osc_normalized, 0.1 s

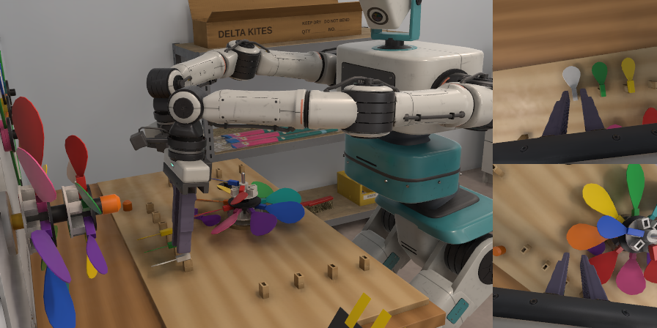R 574 -64 76, -9 -3 -99, -54 84 2, 22. L 647 142 71, 13 0 -99, -1 -100 0, 22. Base. Camera 884 1029 533, -37 -87 -33, -91 40 -4

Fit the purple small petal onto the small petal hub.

[-0.006, 0.004, -0.054, -0.021, 0.001, 0.006, 0.65, 0.000, 0.000, 0.000, 0.000, 0.000, 0.000, 0.66, 0.000, 0.000, 0.000]
